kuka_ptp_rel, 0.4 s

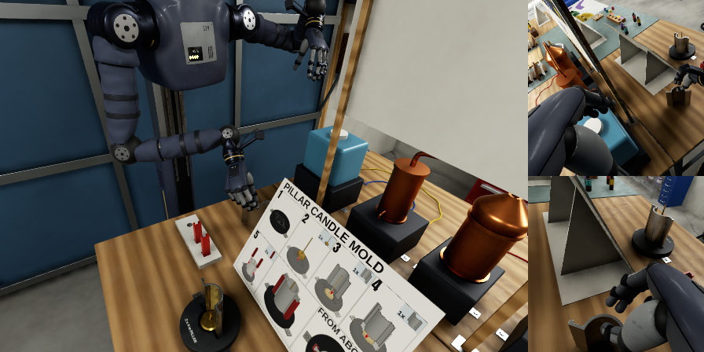R joints 3 13 -46 109 -33 -87 114, 452 -87 965, 42 26 -87, 52 -85 0, 19, tips 15 30 124, 23 64 126, 6 64 125, -10 41 66, -21 39 60. L joints 15 74 10 137 98 -79 25, 360 241 1295, -13 -22 -97, -87 50 0, 96, tips 15 12 123, 21 -106 124, 4 -106 125, -13 -107 122, -28 -104 102. Torso joints 907. Base. Camera 860 -591 1511, -50 66 -56, 77 64 7

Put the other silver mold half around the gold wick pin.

R: PTP_REL {A1 0.11, A2 0.52, A3 -0.80, A4 -1.99, A5 0.03, A6 1.44, A7 2.00}
R: GRIP(14.4)
R: SET_thumb({thumb_x -0.1, thumb_y 2.9, thumb_z -0.5})
R: SET_index({index_x 0.0, index_y -2.1, index_z -0.5})
R: SET_middle({middle_x 0.0, middle_y -1.6, middle_z -0.5})
L: PTP_REL {A1 -0.17, A2 -0.08, A3 0.13, A4 0.08, A5 -0.09, A6 -0.02, A7 0.02}
